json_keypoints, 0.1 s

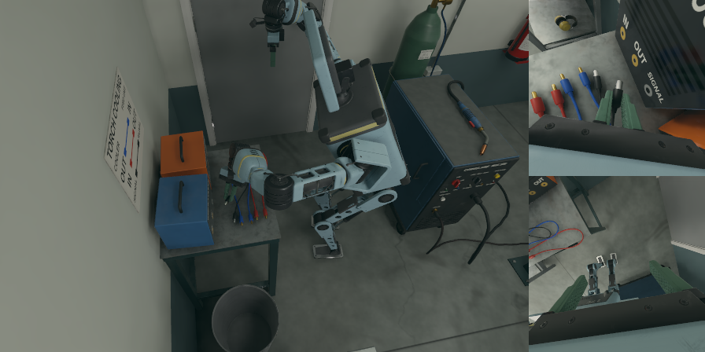R 390 -250 1235, 0 0 -100, 0 -100 0, 110. L 565 266 897, 24 53 -81, 91 -41 0, 17. Base. Camera 385 1009 2049, 2 -60 -80, -100 -3 -1
{"right": {"points": [389.4, -250.1, 1354.8, 389.6, -184.8, 1235.0, 389.7, -314.8, 1234.6]}, "left": {"points": [536.0, 202.4, 994.8, 581.9, 258.4, 897.4, 548.6, 273.5, 897.2]}, "base": [0.0, 0.0, 0.000]}

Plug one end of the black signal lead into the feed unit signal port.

{"right": {"points": [389.4, -250.4, 1354.8, 389.6, -185.0, 1235.0, 389.7, -315.0, 1234.6]}, "left": {"points": [531.3, 175.1, 1001.8, 581.4, 225.2, 904.3, 565.1, 237.2, 904.2]}}
